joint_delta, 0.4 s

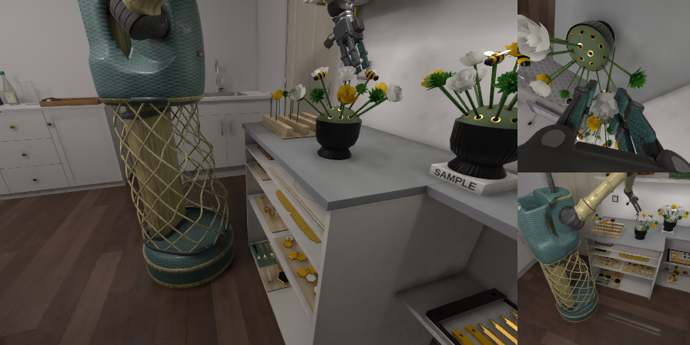R joints 129 16 34 96 97 67 -73, 848 -198 1163, 29 -48 -83, 71 69 -15, 33. Torso joints 786. Base. Camera 733 -1091 1146, -22 89 -40, 97 23 -1

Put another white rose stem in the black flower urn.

R512548493482506507338499 B500500500
